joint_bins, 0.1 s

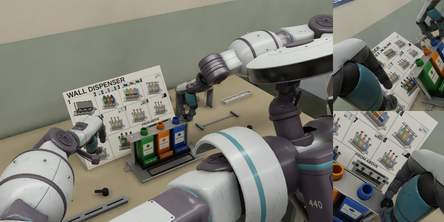R joints 141 35 -99 128 64 -80 90, 625 20 957, -1 1 -100, 99 14 -1, 7, tips 22 38 153, 24 78 155, 9 54 84. L joints 100 115 -69 135 140 -22 -49, 515 389 1013, 40 -30 -87, -68 54 -50, 4, tips 21 -41 153, 24 -76 155, 8 -54 93. Torso joints 317. Base. Camera -383 575 1671, 77 -36 -52, -43 -90 -2

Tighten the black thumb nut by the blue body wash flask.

129 117 128 123 138 105 166 0 128 128 128 128 128 128 128 128 126 128 128 128 128 128 128 128 9 128 128 128 128 128 128 128 128 128 128 128 128 128
